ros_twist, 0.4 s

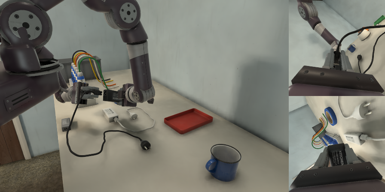R 413 -307 130, 69 60 -41, -49 -2 -87, 50. L 310 -226 192, -40 -88 24, -50 -2 -87, 21. Camera -363 -538 465, 91 14 -38, 15 -99 -1

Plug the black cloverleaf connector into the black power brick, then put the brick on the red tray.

right_twist: {linear: {x: 0.000, y: 0.000, z: 0.000}, angular: {x: 0.00, y: 0.00, z: 0.00}}
right_gripper: {position: 0.039}
left_twist: {linear: {x: 0.028, y: -0.015, z: -0.006}, angular: {x: 0.00, y: 0.00, z: 0.00}}
left_gripper: {position: 0.000}
